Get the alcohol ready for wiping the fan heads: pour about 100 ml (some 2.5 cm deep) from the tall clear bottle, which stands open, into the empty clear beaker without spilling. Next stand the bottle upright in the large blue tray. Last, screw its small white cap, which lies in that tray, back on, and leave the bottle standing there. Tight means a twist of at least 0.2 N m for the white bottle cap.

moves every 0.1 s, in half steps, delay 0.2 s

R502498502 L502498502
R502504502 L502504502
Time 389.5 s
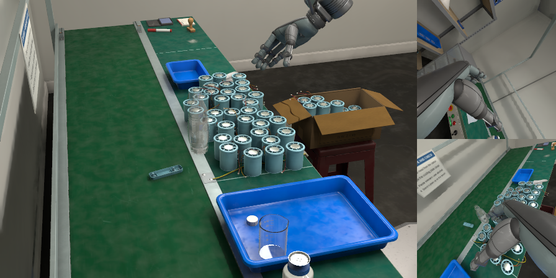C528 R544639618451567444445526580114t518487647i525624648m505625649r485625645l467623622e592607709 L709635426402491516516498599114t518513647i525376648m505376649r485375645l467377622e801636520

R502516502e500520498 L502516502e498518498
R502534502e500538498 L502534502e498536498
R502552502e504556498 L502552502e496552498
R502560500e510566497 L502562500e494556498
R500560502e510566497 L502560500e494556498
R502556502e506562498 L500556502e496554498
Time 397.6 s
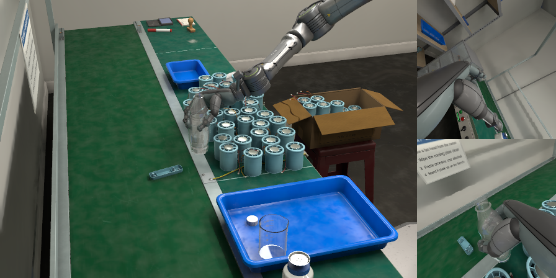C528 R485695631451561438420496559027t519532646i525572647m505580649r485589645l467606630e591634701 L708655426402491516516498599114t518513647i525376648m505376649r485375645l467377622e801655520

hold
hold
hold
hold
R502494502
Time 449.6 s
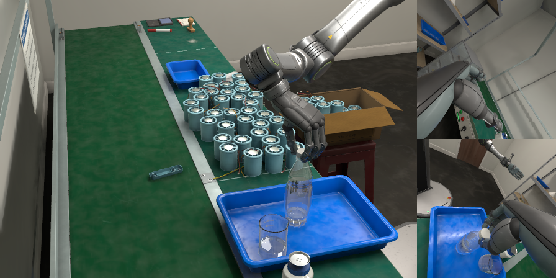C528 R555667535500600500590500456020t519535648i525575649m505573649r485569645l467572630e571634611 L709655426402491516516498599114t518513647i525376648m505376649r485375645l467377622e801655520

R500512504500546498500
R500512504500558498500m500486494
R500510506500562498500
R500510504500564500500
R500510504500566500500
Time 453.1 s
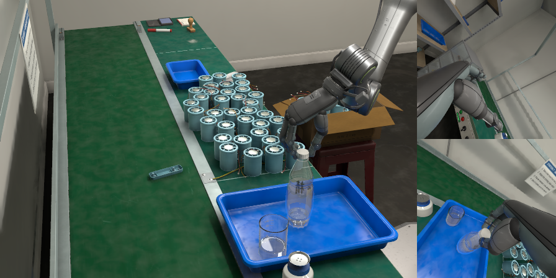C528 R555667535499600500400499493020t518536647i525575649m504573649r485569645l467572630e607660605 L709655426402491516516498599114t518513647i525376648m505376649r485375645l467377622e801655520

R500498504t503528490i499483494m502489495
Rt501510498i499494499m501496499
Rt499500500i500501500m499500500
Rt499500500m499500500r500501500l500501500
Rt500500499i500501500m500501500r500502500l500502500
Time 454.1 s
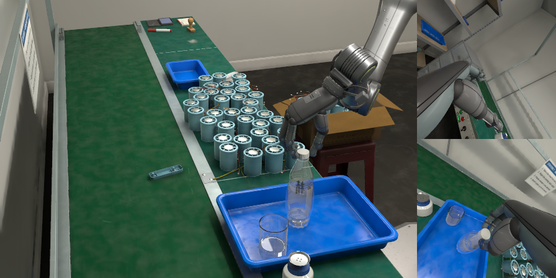C528 R555667535500600500400500493028t518532648i525579649m503577649r485572645l467575630e606660605 L709655426402491516516498599114t518513647i525376648m505376649r485375645l467377622e801655520

Rt500499500i500501500m501502500
hold
R500496502t500498500i500501500m500502500r500503500l500503500
R500490502t500495500i500505500m500506500r500506500l500506500
R500482502t500493500i500506500m500507500r500507500l500506500
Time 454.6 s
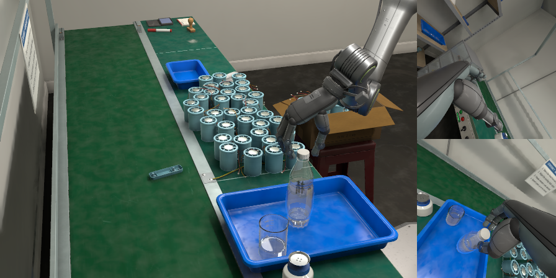C528 R555667535500600500400500493040t518527648i525585649m505584649r485585645l467588630e606660605 L709655426402491516516498599114t518513647i525376648m505376649r485375645l467377622e801655520

R498470502
R498462502
R498460502
R498466502
R500478502
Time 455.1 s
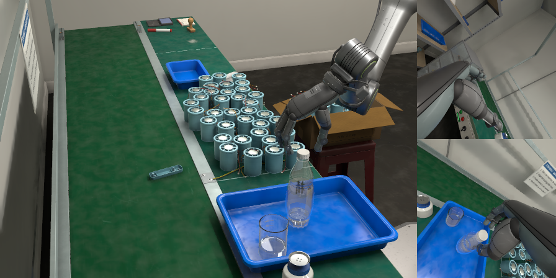C528 R555662535500600500400500493054t517520648i526591649m505592649r485592645l467594630e604658603 L709655426402491516516498599114t518513647i525376648m505376649r485375645l467377622e801655520

hold
hold
hold
hold
hold
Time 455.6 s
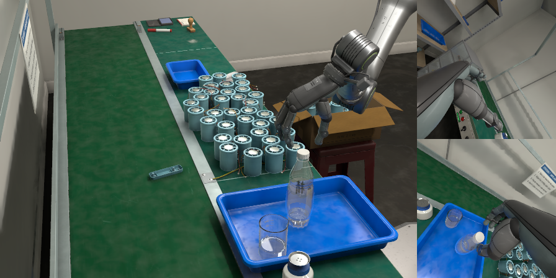C528 R555658535500600500400500493054t518520648i526591649m505592649r485592645l467594630e602657602 L709655426402491516516498599114t518513647i525376648m505376649r485375645l467377622e801655520

Rt506503501i500505500m500501500
Rt533518499i501524499m500515503r500506501l500501500
Rt558545484i503549489m500546500r499521501l497510498
Rt556567463i505566471m500571485r496556489l492526492
Rt523577449i505551469m501567472r495561480l488540480
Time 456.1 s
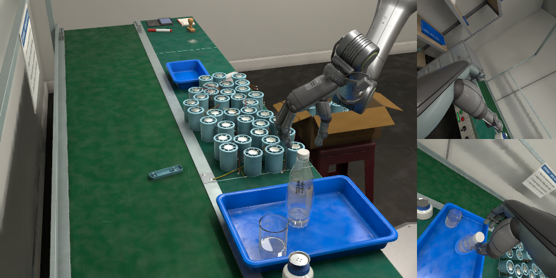C528 R555659535500600500400500493058t540530648i526608649m505602652r485596646l467595630e602657602 L709655426402491516516498599114t518513647i525376648m505376649r485375645l467377622e801655520

Rt491561456i503523483m501541474r496545478l489539474
Rt482534476i501509491l494523482
Rt486513492m500506494r499511489l498510490
Rt493504499r499509491
R498502502498498502500r499506494
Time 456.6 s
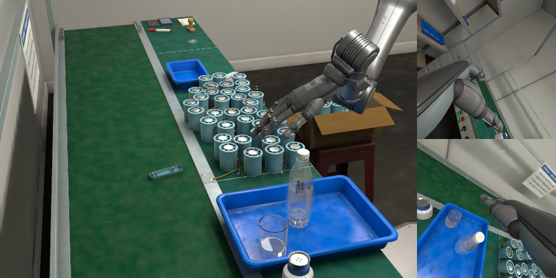C528 R555659535500600500400500493036t571621589i532669618m505681623r480665624l453644604e602657602 L709655426402491516516498599114t518513647i525376648m505376649r485375645l467377622e801655520

R498510500497494508500t498501500l500501499
R496522498495490514500
R494532498493486519500
R492542495490482525500
R489552493488478529500
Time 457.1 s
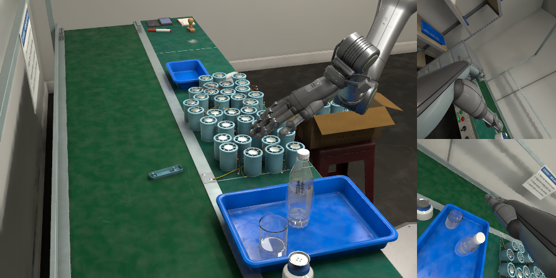C528 R554661534493600498401493488035t567623589i531670616m505682622r479672616l453646601e607660605 L709655426402491516516498599114t518513647i525376648m505376649r485375645l467377622e801655520

R491556491487474533500t501500500
R489558491487474535500
R491556491487474535500t499500500
R491552491487476533500t496502500
R493546491486476531500
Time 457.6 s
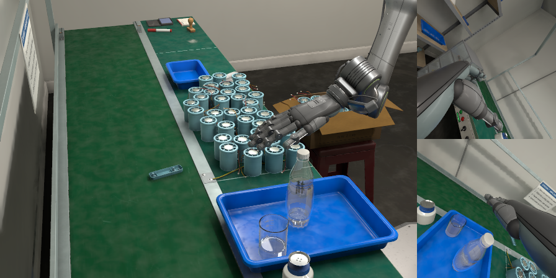C528 R551673531473595487409470473036t568623589i531670616m505682622r479672616l453646601e620668616 L709655426402491516516498599114t518513647i525376648m505376649r485375645l467377622e801655520

R493540493488478527500t496502500
R495540492490482523500t502499500
R496538494490484521500t502499500
R498540496491488515500t504499500
R498538500t499500500
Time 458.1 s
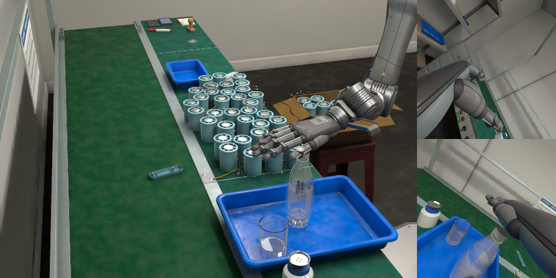C528 R549681528458587476421451463035t566624589i531670616m505682622r479672616l453646601e629672626 L709655426402491516516498599114t518513647i525376648m505376649r485375645l467377622e801655520

R498530500496496504500t499500500
R498520502t498501500
Rt500501500
Rt500501500
Rt501500500
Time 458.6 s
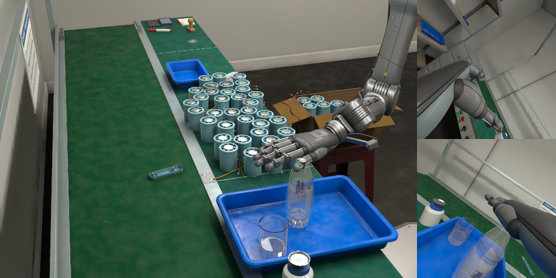C528 R549687528455585472425447461035t566624589i531670616m505682622r479672616l453646601e631673629 L709655426402491516516498599114t518513647i525376648m505376649r485375645l467377622e801655520

Rt501500500
hold
R500508502t502499500
R500518502t499500500
R500528502t500500499
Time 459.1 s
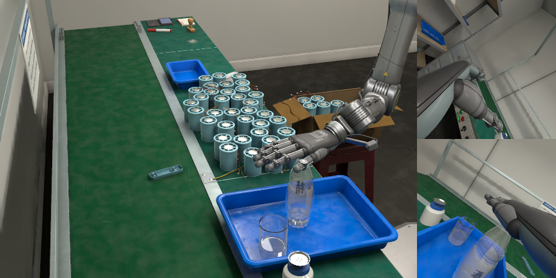C528 R549687528455585472424447461035t568623588i531670616m505682622r479672616l453646601e631673629 L709655426402491516516498599114t518513647i525376648m505376649r485375645l467377622e801655520

R498536504t498501500
R498542504
R496544506
Rt499500500
R495544508t501499500
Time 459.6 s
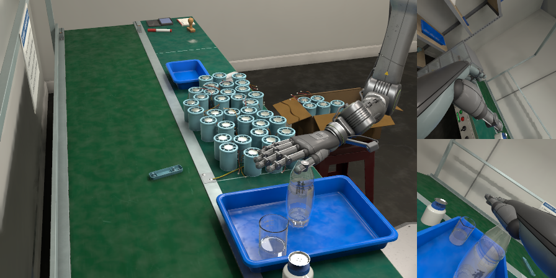C528 R550687527455585472425447460035t567624588i531670616m505682622r479672616l453646601e631673628 L710655426402491516516498599114t518513647i525376648m505376649r485375645l467377622e801655520

Rt500499500
Rt500500501
Rt500501500
hold
R493546509496506502500
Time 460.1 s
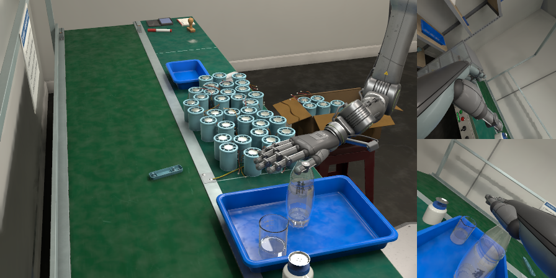C528 R550688527456586473425449459035t567623589i531670616m505682622r479672616l453646601e630673628 L709655426402491516516498599114t518513647i525376648m505376649r485375645l467377622e800655520

R491548511496512502500
R489550513496518502500t498501500
R489550515496522502500
R489552515496522502500
R489552515496524502500t501500500
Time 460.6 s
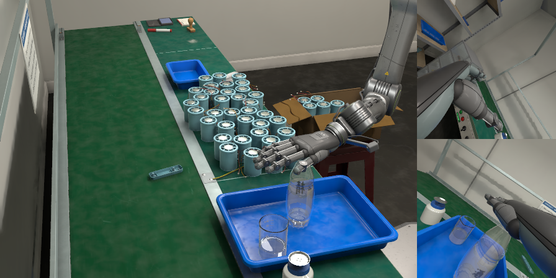C528 R549688527455586475423449463035t567624588i531670616m505682622r479672616l453646601e631673626 L709655426402491516516498599114t518513647i525376648m505376649r485375645l467377622e800655520

R487552515498524504500
R489552513496524504500
R489552513496524504500t499500500
R491552515496524504500t498501501
R491552515496524504500t499500500
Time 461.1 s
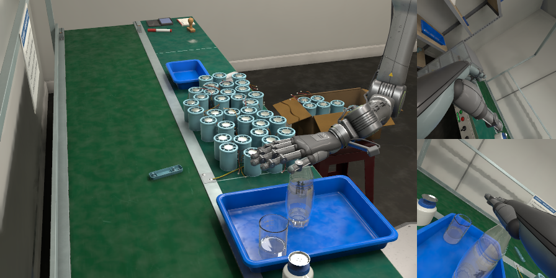C528 R548688529452586481418449474035t568623588i531670616m505682622r479672616l453646601e633672621 L710655426402491516516498599114t518513647i525376648m505376649r485375645l467377622e800655520

R491554515498524504500t501500500
R491552515498524504500t501500500
R491552515498524504500t499500500
R491552515496524504500
R491552515496524504500t499500500
